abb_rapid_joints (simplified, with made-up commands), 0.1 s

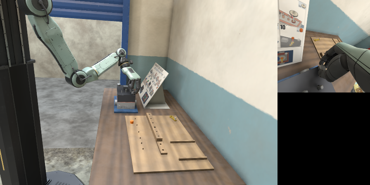R joints -59 21 96 -40 -110 73, 457 386 938, 0 0 -100, 87 -50 0, 15, tips 19 37 148, 31 71 150, 7 72 149, -13 52 67. Torso joints 703. Base. Camera 748 -782 1343, -20 92 -32, 97 23 7
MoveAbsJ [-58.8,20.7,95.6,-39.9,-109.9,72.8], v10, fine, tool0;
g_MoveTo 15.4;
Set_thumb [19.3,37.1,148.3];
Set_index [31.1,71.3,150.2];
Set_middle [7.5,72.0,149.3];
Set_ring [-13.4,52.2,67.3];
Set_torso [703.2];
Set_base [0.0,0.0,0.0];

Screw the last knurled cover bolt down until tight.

MoveAbsJ [-58.8,20.9,95.4,-39.7,-109.9,72.1], v10, fine, tool0;
g_MoveTo 14.5;
Set_thumb [19.3,36.1,148.3];
Set_index [31.1,72.3,150.2];
Set_middle [7.5,73.0,149.3];
Set_ring [-13.4,52.3,67.4];
Set_base [0.0,-0.1,0.0];
